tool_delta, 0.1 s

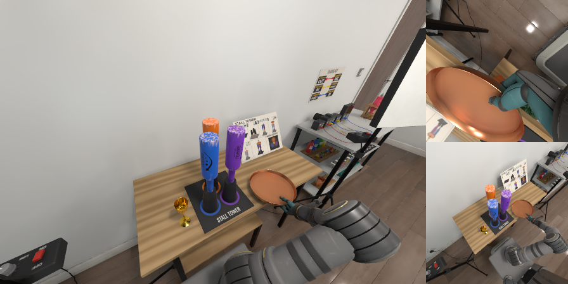R 360 671 452, -31 11 95, 4 99 -11, 0, tips 13 34 103, 18 44 106, 4 45 105. Base. Camera 705, 0 56 83, 100 0 0

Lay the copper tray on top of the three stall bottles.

R500481497501500500500t506533479i496471482m500486491
